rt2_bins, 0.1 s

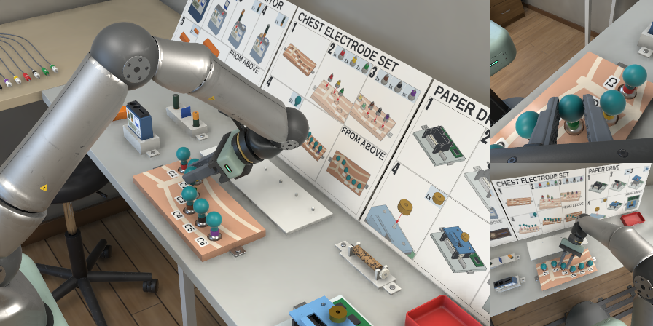R 461 115 911, -59 59 -55, 71 71 0, 25. Camera -43 -967 1707, 42 73 -55, 86 -51 -2

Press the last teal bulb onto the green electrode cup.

0 128 128 128 128 128 128 206
